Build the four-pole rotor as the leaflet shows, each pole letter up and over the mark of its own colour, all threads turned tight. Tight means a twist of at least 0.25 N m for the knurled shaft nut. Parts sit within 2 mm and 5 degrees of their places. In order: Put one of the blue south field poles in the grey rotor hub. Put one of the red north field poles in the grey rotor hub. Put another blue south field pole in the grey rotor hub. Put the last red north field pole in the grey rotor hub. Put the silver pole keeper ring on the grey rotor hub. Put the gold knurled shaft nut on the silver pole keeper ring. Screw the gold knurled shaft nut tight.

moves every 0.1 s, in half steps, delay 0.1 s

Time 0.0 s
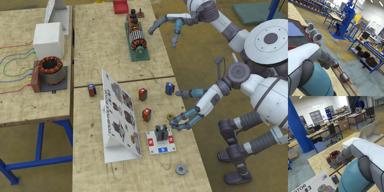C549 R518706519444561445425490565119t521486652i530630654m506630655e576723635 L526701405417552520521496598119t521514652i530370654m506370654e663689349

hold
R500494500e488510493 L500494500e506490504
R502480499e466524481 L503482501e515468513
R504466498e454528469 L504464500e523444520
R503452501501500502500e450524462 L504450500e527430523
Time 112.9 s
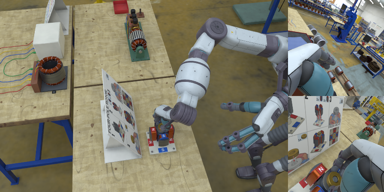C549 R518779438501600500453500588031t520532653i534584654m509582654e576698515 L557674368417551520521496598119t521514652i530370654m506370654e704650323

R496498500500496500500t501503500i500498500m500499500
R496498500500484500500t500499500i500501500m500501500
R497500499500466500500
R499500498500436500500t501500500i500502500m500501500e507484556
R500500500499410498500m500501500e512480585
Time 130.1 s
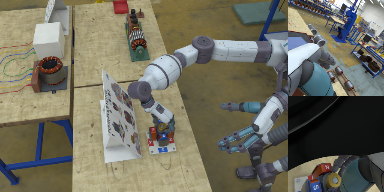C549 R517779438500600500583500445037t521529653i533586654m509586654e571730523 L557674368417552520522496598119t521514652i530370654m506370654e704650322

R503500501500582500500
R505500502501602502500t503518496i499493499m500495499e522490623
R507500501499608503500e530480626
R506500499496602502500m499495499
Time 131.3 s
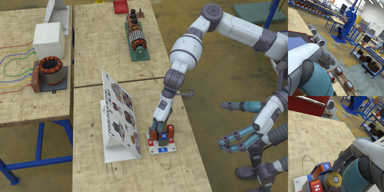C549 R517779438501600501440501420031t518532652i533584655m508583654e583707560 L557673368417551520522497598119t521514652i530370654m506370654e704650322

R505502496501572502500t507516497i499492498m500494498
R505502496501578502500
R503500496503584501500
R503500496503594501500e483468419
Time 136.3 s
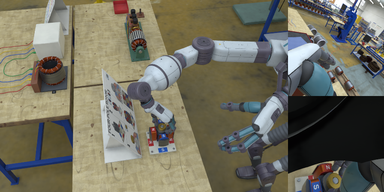C549 R518779438501600500586500449044t521526653i534590654m509591654e571731522 L557674368417552520521496598119t521514652i530370654m506370654e704650322

Rt500507500i500493500m500493500
R500500500500504500500t500510500i500490500m500490500
R502500499500518500500t501500500i500501500m500501500
R502500499500538500500t501505498i500501499m500502499
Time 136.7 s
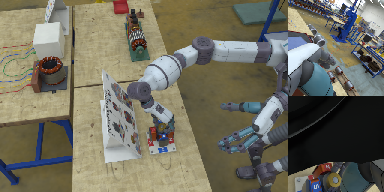C549 R517779438501600501585500448033t521529654i534583655m509583654e571731523 L557674368417552520522496598119t521514652i530370654m506370654e704650322

R503502501501566502500t502512497i499497498m500499498e512502590
R503502501499590503500t502517496i499494498m500494498
R505500502498604501500i499495499m500495499e528488631
R507498501496606502500t503516497i499493499m500496499
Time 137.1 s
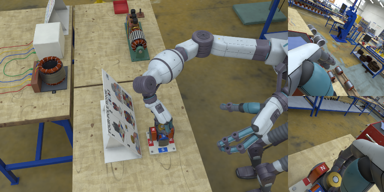C549 R517780438500600502551502414032t519531652i533583653m509582652e573731537 L556674368417552520522496598119t521514652i530370654m506370654e704650322

R506500499496600502500t505516497e533464604
R507500497496590502500m500495499
R505502497496582502500
R507502497499576503500e521436539
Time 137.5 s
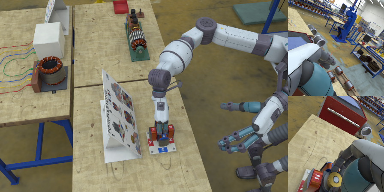C549 R517779438501600501487501401032t518531652i533583654m509583653e579724556 L557674368417551520522496598119t521514652i530370654m506370654e704650322

R507502497499572503500e520426523
R505502497501570502500
R505502497501570502500t507516497
R505502497501570502500e503462488
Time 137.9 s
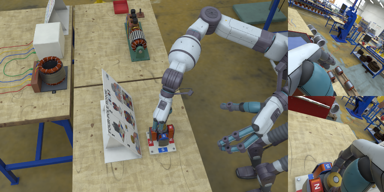C549 R517779438501600501441501419031t518531652i533583654m509583653e582712561 L557674368417552520522496598119t521514652i530370654m506370654e704651322

R505502497501572502500
R505502496501578502500e493468463
R505502496503582501500
R504502494503592501500e485464427
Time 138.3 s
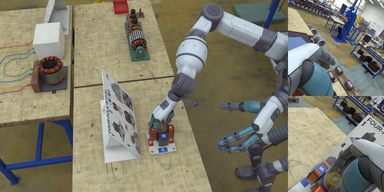C549 R517779439501600499409501459031t519532653i533584654m509583654e583704558 L557674368417552520521497598119t521514652i530370654m506370654e704650322

R502502495503600501500
R502502495504606503500e478474391
R500500496505608502500
R500500496505608502500e480492376
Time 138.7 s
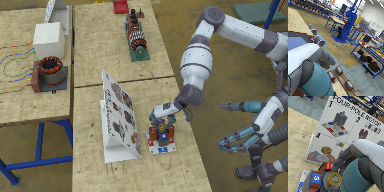C549 R518779438500600499403501525031t520532653i533584654m509583654e579699543 L557674368417552520521497598119t521514652i530370654m506370654e704650322

R498500496504608500500
R498500496504594500500e488510397
R498500496504574500500
R498498496504546500500
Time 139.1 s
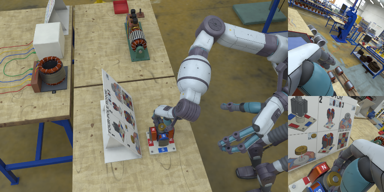C549 R518780438500600499441501581031t520532653i533584654m509583654e576700522 L557674368417552520521496598119t521514652i530370654m506370654e704650322

hold
hold
hold
hold
Rt503510498i499494499m500496498
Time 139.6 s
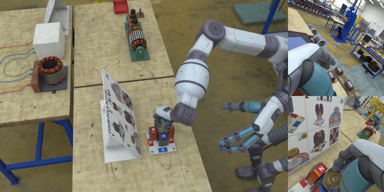C549 R518780438501600500453500588031t520532653i533584654m509583654e575702516 L557674368417552520521496598119t521514652i530370654m506370654e704650322

R497500499500498500500t501502500i500499500m500499500
R497500499500484500500t500499500i500501500m500501500
R498500501500466500500
R498500501499434498500t500499500i500501500m500501500e508480558
R500500500499410498500i500501500m500501500
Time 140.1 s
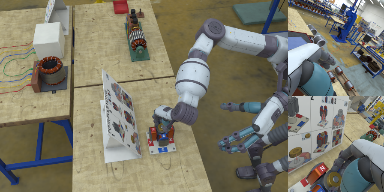C549 R518780438500600501444500583035t520530653i533586655m509585654e575701519 L557674368417551520522496598119t521514652i530370654m506370654e704650322

R503500501497394499500t500497500i500504500m500504500e517486608
R503502501497392499500t500496500i500503500m500504500
R501500502496392497500m500504500e521510617
R501502502496392497500
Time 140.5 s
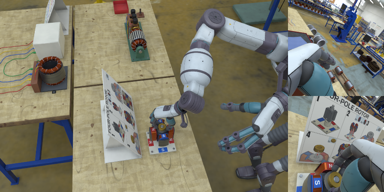C549 R518780438501600502405500530041t520527653i533589655m509588654e578698536 L557674368417551520522496598119t521514652i530370654m506370654e704650322

R501502502495398498500t501500500e521526599
R501502502495408498500t501500500e521514574
R500498500495416498500
R502500499495424498500i500501500e510526544
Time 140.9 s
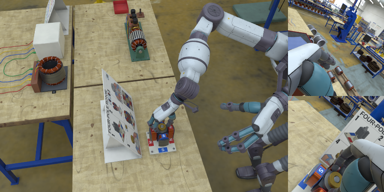C549 R518780438500600502408501462044t520526653i533589655m509590654e582701554 L557674368417551520522496598119t521514652i530370654m506370654e704650322

R500500500495430498500t501500500
R500500500496432497500
R497500499496432497500
R499502498498432496500e487592506
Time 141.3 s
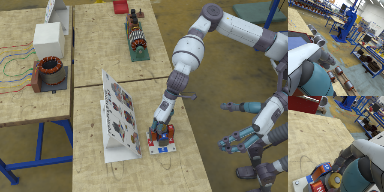C549 R518779438500600501438501422044t521526653i533590655m509591654e583708560 L557674368417551520522496598119t521514652i530370654m506370654e704650322

R499500498498432496500
R500502500498426496500
R497500499499420498500
R499502498499412498500e477550438
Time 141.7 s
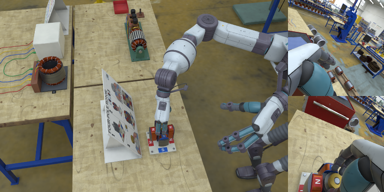C549 R518779438500600501481501402044t521526653i533590655m509591654e580724559 L557674368417552520521496598119t521514652i530370654m506370654e704650322

R501500497500404496500
R499498498500398496500
R499500498500394496500e470514374
R500500496501402497500
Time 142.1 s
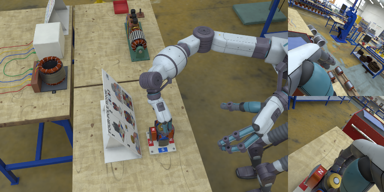C549 R517779438499600500543500410044t521526653i533590655m509591654e575733544 L557674368417552520521497598119t521514652i530370654m506370654e704650322

R500498496504420498500
R501498497504446498500
R503498501504472498500
hold
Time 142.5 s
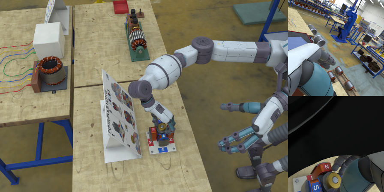C549 R517780438500600499584500446044t521526653i533590655m509591654e571733524 L557674368417552520521496598119t521514652i530370654m506370654e704650323

hold
hold
Rt500501500i500499500
Rt500505500i500495500m500496500
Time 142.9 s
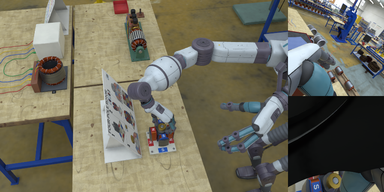C549 R518779438500600500587500450044t521526653i533590655m509591654e571733523 L557674368417552520521496598119t521514652i530370654m506370654e704650322

R500500500500502500500t500508500i500492500m500493500
R500500500500506500500t500499500i500490500m500490500e502494508
R500500500500518500500i500495500m500496501e502496523
R502500499500536500500i500500499m500496501
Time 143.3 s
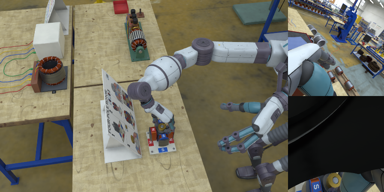C549 R518780438500600501586500448035t521528653i534583655m509583654e571732523 L557674368417552520522496598119t521514652i530370654m506370654e704650322

R501502502500566500500t501506499i500498499m500500499e510506584
R500502500499592503500t501513498i499495499m500497498
R501502502499606503500t502519496i499492498m500495497e527490629
R503502501496606502500t502518496i499491498m500494498
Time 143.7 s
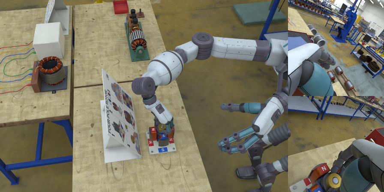C549 R517780438500600502558502419033t521528653i534581654m509581654e573732537 L557674368417551520522496598119t521514652i530370654m506370654e704650322

R503502501496598502500e532466602
R504502500496590502500t504517497
R504502500498582501500
R504502500498576501500e523440542
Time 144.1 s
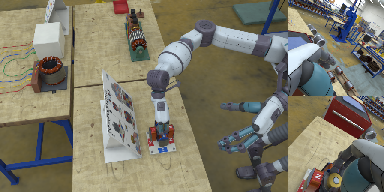C549 R517779438501600502494502400031t519530653i534581654m509581653e578726556 L557674368417551520522496598119t521514652i530370654m506370654e704650322

R504502500499572503500
R504502500499570503500
R504502500501570502500
R504502500501570502500t505515497i498489497m500492498e504466494
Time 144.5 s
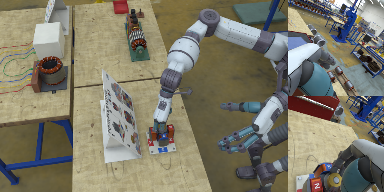C549 R517779438501600501446501416031t519531653i534581655m509582654e582714561 L557674368417552520522496598119t521514652i530370654m506370654e704650322

R504502500501572502500
R504502498501578502500e492472466
R505502497503584501500e488466448
R505502497503592501500e484466430
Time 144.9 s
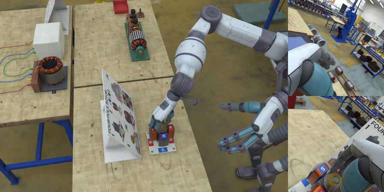C549 R517779438501600500413500452031t520531653i535582655m509582654e582708558 L557674368417552520521496598119t521514652i530370654m506370654e704650322

R504502498503600501500e480470414
R504502498503606501500e478474395
R504502498504610500500
R504502498504610500500e479498383
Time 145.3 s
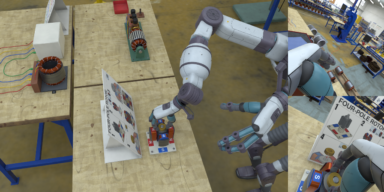C549 R517780438501600499401501516031t521531653i535582655m509582654e579702543 L557674368417552520521496598119t521514652i530370654m506370654e704650323

R503500496504608500500
R503500496504594500500e487512400
R503500496504574500500
R503500496504544500500
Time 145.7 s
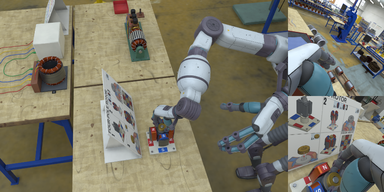C549 R517780438500600499436501577031t522531653i535582655m509581654e575704523 L557674368417552520521496598119t521514652i530370654m506370654e704650323

R501500497502520499500
hold
hold
hold
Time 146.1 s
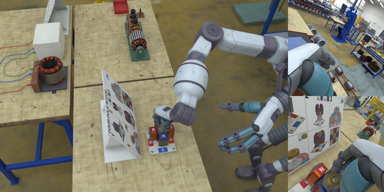C549 R518780438501600500453500588031t522531653i535582655m509581654e574705517 L557674368417552520521496598119t521514652i530370654m506370654e704650322

Rt502510498i498492498m500495499
R501500497500496500500t501502500i500498500m500499500
R502500499500484500500t500499500i500501500m500501500
R502500499500466500500e504486527
R501502497500436500500t499499500i500501500m500501500
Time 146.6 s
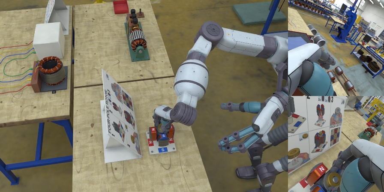C549 R518780438501600500449500586033t522530653i535583655m509582654e574705518 L557674368417551520522496598119t521514652i530370654m506370654e704650322

R499500498497410499500t500499500m500501500e512480585
R500502500497394499500t500496500i500503500m500503500
R502502499496392497500t500495500i499508499m501507500e520498615
R502502499496392497500t500497500i499506499m500507500
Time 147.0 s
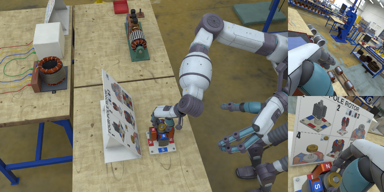C549 R518780438501600501412500547037t522528653i535585655m509585654e576701532 L557674368417551520522496598119t521514652i530370654m506370654e704650322

R500502500496394497500i499503499m500507500e523518607
R499504503495400498500m500505500
R499502503495408498500i500499500e521516576
R499502503495416498500m500499500e516518557
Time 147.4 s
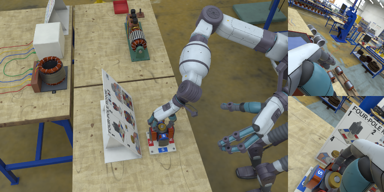C549 R518780438500600502403501476046t522525653i534591654m509593654e580704552 L557674368417551520522496598119t521514652i530370654m506370654e704650322

R500498500495424498500m500497500
R500500500496430497500
R497500499496432497500e498546519
R496502502496432497500e495542507
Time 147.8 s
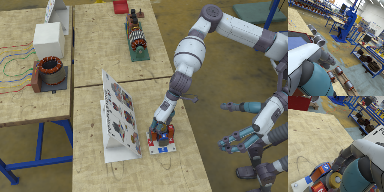C549 R518780438499600502426501433045t522525653i534590654m509591654e583709560 L557674368417551520522496598119t521514652i530370654m506370654e704650322

R498502501497432495500
R500500500498432496500e487552486
R499502498498428496500 Le500504500
R497500499498422496500
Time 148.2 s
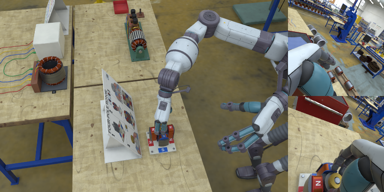C549 R518780438499600501470501405045t522525653i534590654m509591654e581718560 L557674368417552520521496598119t521514652i530370654m506370654e704649322

R499504498500416496500m500500501e475556439
R499498498500406496500
R499498498500398496500e470526392
R499502498502394495500
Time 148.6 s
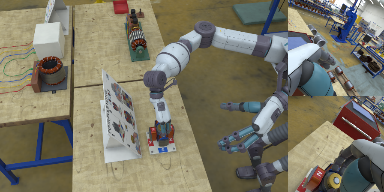C549 R517779438499600500526500404045t522525653i534590654m509591655e576728550 L557674368417551520521497598119t521514652i530370654m506370654e704649322

R498498496503402496500
R501498497503420496500e485496392
R502498499504446498500
R503498501504474498500
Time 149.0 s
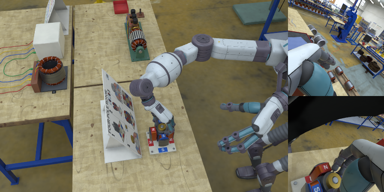C549 R517780438500600499580499440045t522525653i534590654m509591655e572731528 L557674368417552520521496598119t521514652i530370654m506370654e704650323

hold
hold
hold
Rt500501500i500499500m500498500
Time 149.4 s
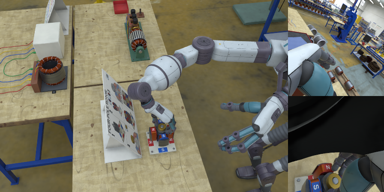C549 R518780438501600500586499450045t522525653i534590654m509591655e571731523 L557674368417552520521496598119t521514652i530370654m506370654e704650322

Rt500504500i500496500m500494500
Rt500505500i500496500
Rt500499500i500496500m500494500
R500500500500502500500i500496500m500494500
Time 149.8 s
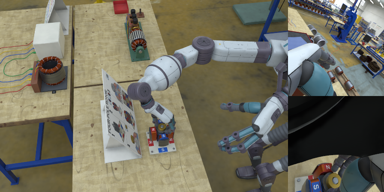C549 R518780438501600500586500450039t522527653i534587654m509586655e571730523 L557674368417552520522496598119t521514652i530370654m506370654e704650322

R500500500500506500500t500499500i500496500m500500499
R498502501500518500500i500496500
R498502501501534502500i500496500
R501502502501558502500i500496500e506498573
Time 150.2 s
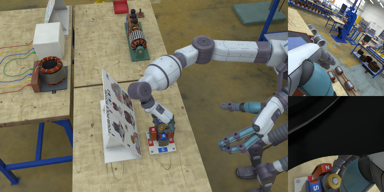C549 R518780438501600500584500445038t522525653i534582654m509584654e571731524 L557674368417551520522496598119t521514652i530370654m506370654e704650322

R501500502501576502500t500507499i499498500m500498500
R501500502498584501500t501518497i498494498m500493498e519492604
R500500500496586502500t502527493i498489496m499487496
R500500500496586502500t503529492i498487496m499485495e526476594
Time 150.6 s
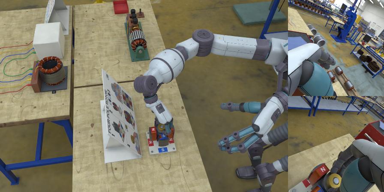C549 R518780438501600502550501414035t521528653i533580655m509585654e574730540 L557674368417551520522496598119t521514652i530370654m506370654e704650322

R500500500499584503500t503529492i498486496m499484494
R500500500499576503500m499483494
R500502500499566503500e521456548
R496502502499562503500
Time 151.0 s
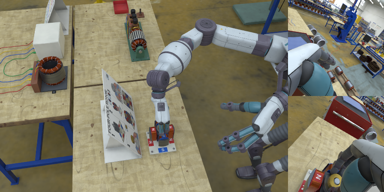C549 R518780438501600501496501400033t521529653i534579654m509586655e579724556 L557674368417551520522496598119t521514652i530370654m506370654e704650322

R495502503501562502500e518438523
R495502503501564502500
R494502505501564502500e514428502
R494502505503564501500e511432490
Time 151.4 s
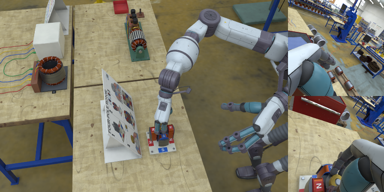C549 R518780437501600500455500411030t524531653i533577654m509586655e582713560 L557674368417551520521496598119t521514652i530370654m506370654e704650322

R495502507503562501500e507436479
R495502507504564503500e504450476
R495502509505562502500e500458469
R495502509504552500500e498472472
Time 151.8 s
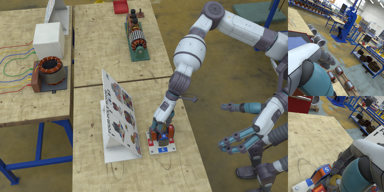C549 R518779436500600499422500437030t524532653i533577654m509587655e583702558 L557674367417552520521496598119t521514652i530370654m506370654e704650322

R494502512504538500500e498480477
R495502513504522498500e498490487
R495502513504510498500e500494496
Re501494497
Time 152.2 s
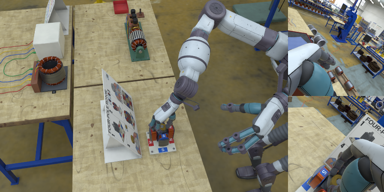C549 R518780436500600499409499459028t523533652i534577654m510588656e583698553 L557674367417551520521496598119t521514652i530370654m506370654e704650322

hold
hold
R496500515504502498500t501521494i499493497m499485494
R496500515504500498500t499505499i500506500m499497498
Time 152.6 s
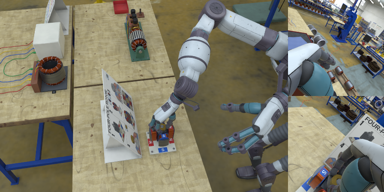C549 R518780436500600499409499459028t523533652i534577654m510588656e583697553 L557674367417551520521496598119t521514652i530370654m506370654e704650322

Rt498486501i501521501m499511499
R495500513502498499500t497479501i500519501m499514499
Rt497478500i500519500m500514500
R500496500502496499500t499489500m500507500
